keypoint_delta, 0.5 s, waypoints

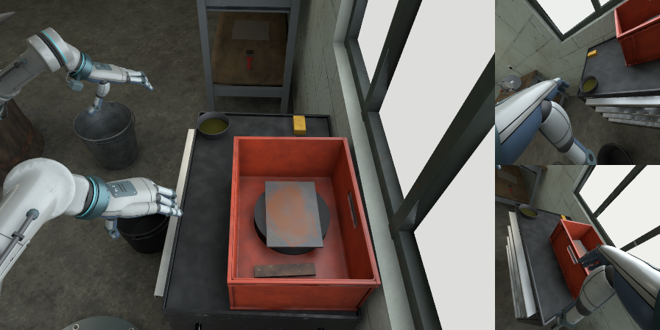R -192 568 343, 0 100 0, 81 0 58, 93, tips 15 -10 122, 21 103 119, 4 105 123, -13 105 119, -28 101 98. L -333 626 728, 0 100 0, -81 0 -58, 93, tips 15 37 105, 21 -130 100, 4 -132 103, -13 -131 101, -31 -122 79. Camera 844, 0 77 64, 100 0 0

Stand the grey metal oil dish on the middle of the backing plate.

R496499479 L544521540522498473519497478t500494504i500506506m500506506r500504504l501502503
